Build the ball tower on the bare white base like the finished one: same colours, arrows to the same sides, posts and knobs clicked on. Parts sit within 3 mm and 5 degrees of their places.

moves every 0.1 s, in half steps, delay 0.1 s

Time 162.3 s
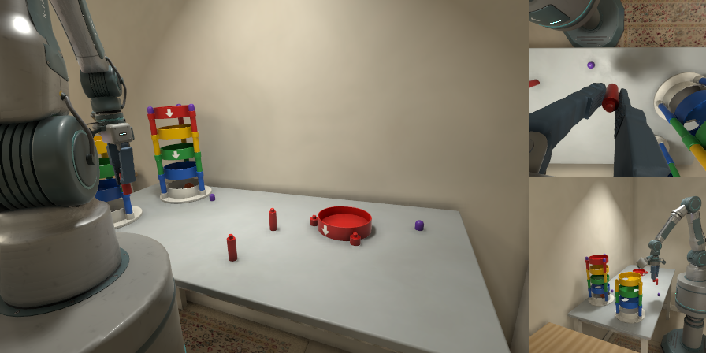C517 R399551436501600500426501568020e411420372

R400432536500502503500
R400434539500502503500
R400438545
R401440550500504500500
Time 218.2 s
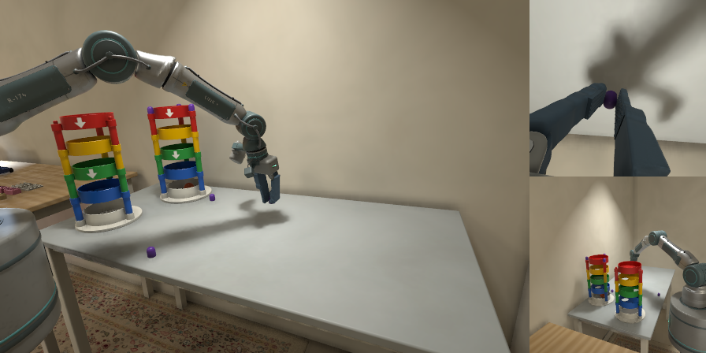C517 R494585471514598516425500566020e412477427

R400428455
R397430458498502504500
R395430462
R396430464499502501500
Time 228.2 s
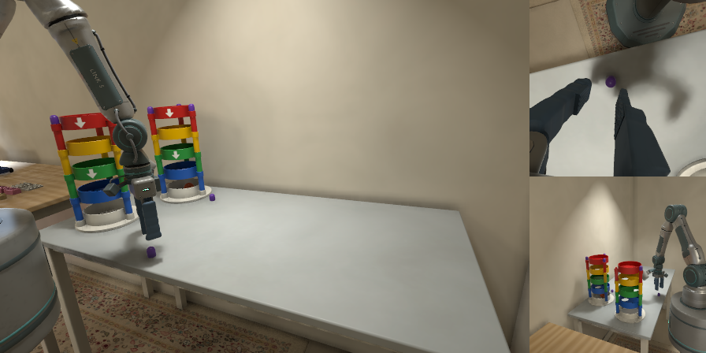C517 R417585423499600500443500582042e381434409

R494540501
R497554498
R502554494
R503546492
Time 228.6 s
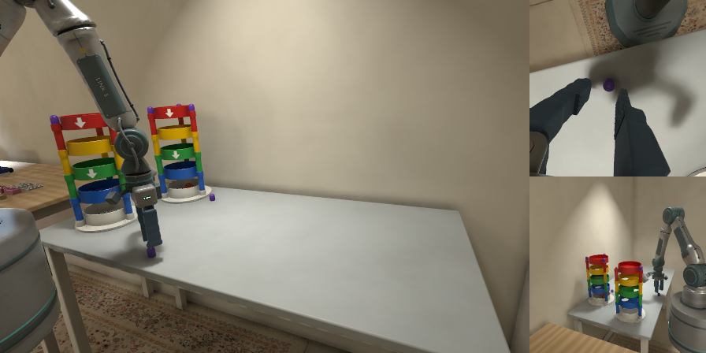C517 R417591423499600500443500582042e386439411

R502532494
R501518496
hold
hold
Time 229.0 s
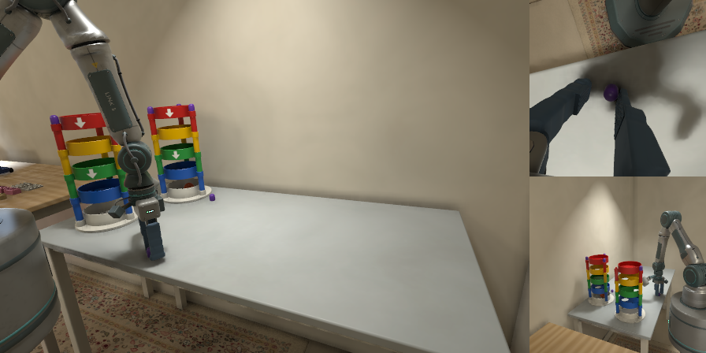C517 R418598422499600500443500582042e392444412

hold
R497500501501500498460
R497500501501500498460
R497500498500500500460
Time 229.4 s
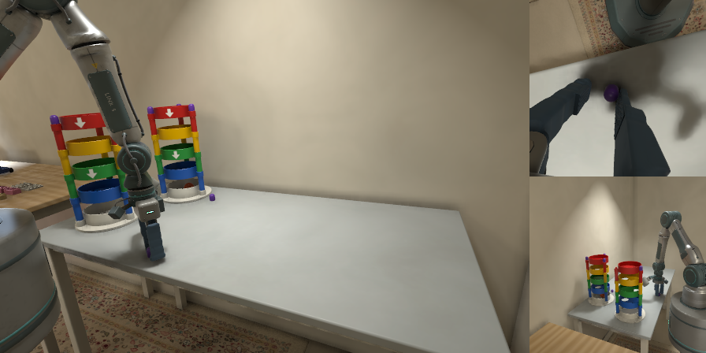C517 R418599422500600500443500582042e392444412

R497502498500500500464
R498502499
hold
R499490502498502499500
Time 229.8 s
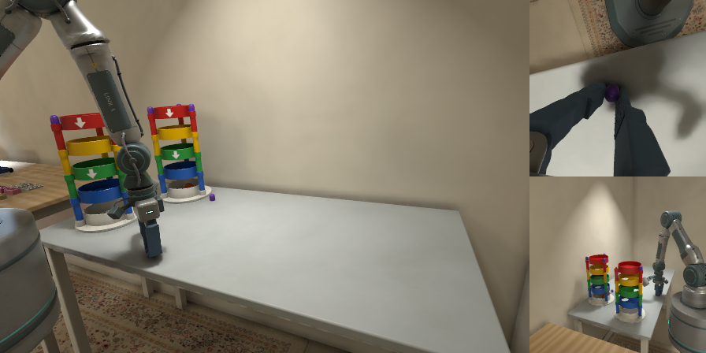C517 R418598422500600500443500582020e392444412

R498472503498504499500
R496444517501510498500
R495416535501518498500
R494400553500524500500
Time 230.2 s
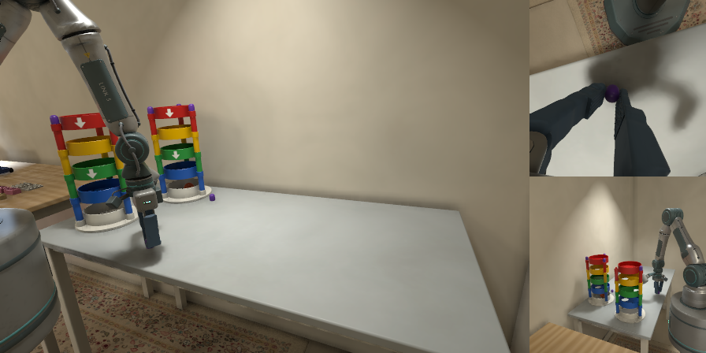C517 R418590424501600500448500585020e387439412

R490396564500526500500
R487398568502528501500
R482398567502528501500
R479398567501528503500
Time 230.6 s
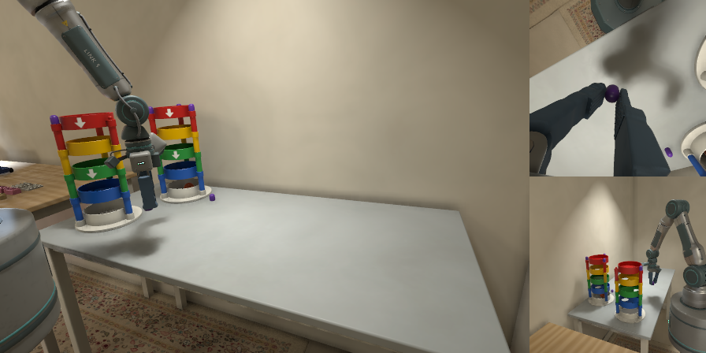C517 R416569437501600500465501594020e369428411

R474398569501526503500
R470400568501526502500
R466400566500528500500
R461400566500528500500
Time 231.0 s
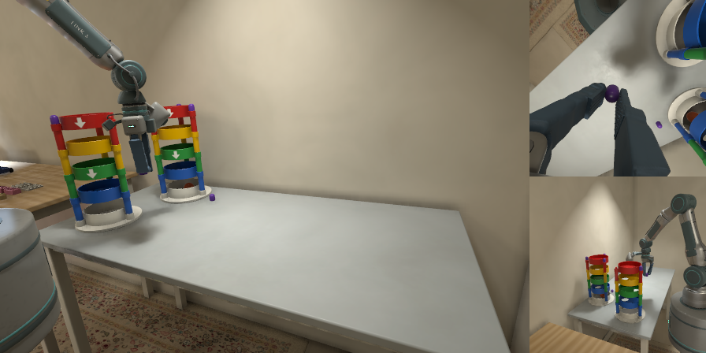C517 R411547451501600499484501599020e354422408

R455402564502526500500
R450404562502526502500
R446404558502528502500
R439406557500528502500
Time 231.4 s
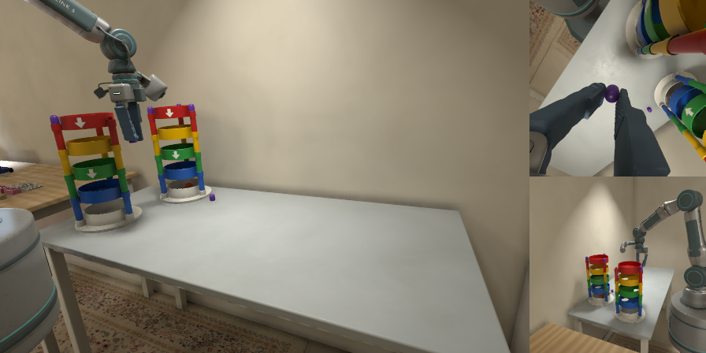C517 R402527464501600499504501600020e343419405

R433410554500526502500
R432422552500524502500
R434436545502522502500
R444460534502518500500
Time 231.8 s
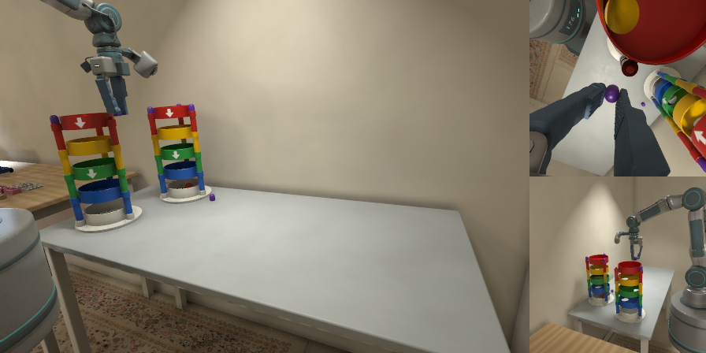C517 R388509475501600499522501597020e336418402

R460490520500512500500
R478508510501508502500
hold
R497504499
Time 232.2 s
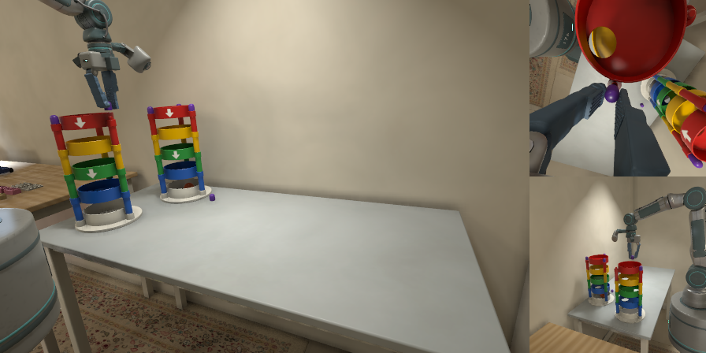C517 R381506480500600499531500595020e334418401

hold
hold
R498504501502500499500
R498508501506500498500
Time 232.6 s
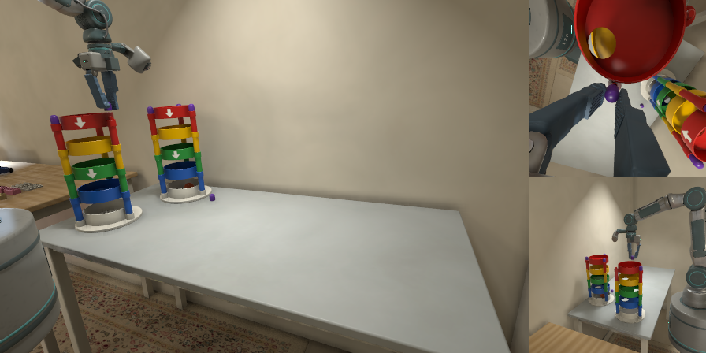C517 R381506480500600500531500595020e334418401

R496510501508500498500
R497512499
R497514499
R499514498
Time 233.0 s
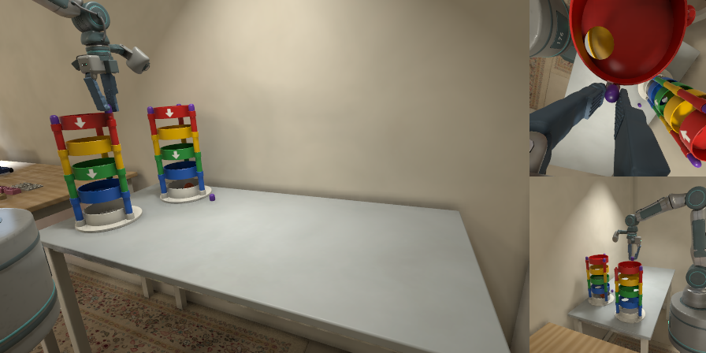C517 R381508480501600503531496595020e333417399

R500512500
R499512498
R499512498
R499512496
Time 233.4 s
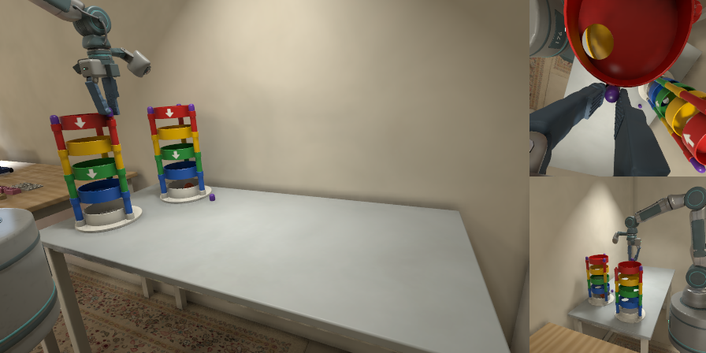C517 R381511480501600503531496595020e334418400

R499514496
R497516497
R497514499
R497514497
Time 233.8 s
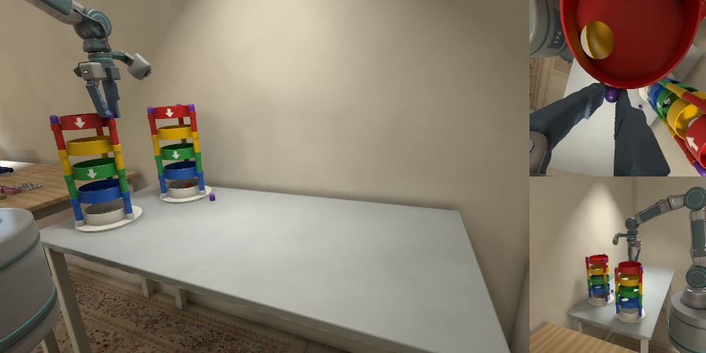C517 R381513480501600503531496595020e334418401

R497518499
R497524499
R497528499
R497532497
R497502499
